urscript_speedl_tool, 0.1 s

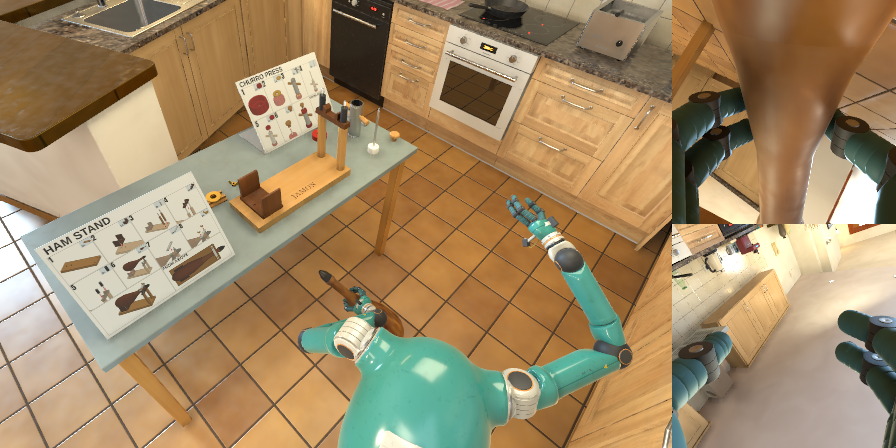R 645 842 866, -34 -9 94, -88 -33 -35, 70, tips 0 -44 146, 12 43 147, -12 43 147. L 134 1509 894, -44 51 74, -62 43 -66, 40, tips 0 30 146, 12 -29 147, -12 -25 146. Base. Camera 1788, 3 75 66, 100 -5 0

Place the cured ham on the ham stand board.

speedl(in_tool([0.080, -0.207, -0.093, -0.21, 0.08, 0.08]), a=5) # right
rq_move(114) # right
set_thumb([0.000, 0.000, 0.000]) # right
set_index([0.000, 0.000, 0.000]) # right
set_middle([0.000, 0.000, 0.000]) # right
speedl(in_tool([0.002, -0.132, -0.086, 0.03, -0.26, 0.34]), a=5) # left
rq_move(205) # left
set_thumb([0.000, 0.000, 0.000]) # left
set_index([0.000, 0.000, 0.000]) # left
set_middle([0.000, 0.000, 0.000]) # left
set_base([0.000, 0.000, 0.00])
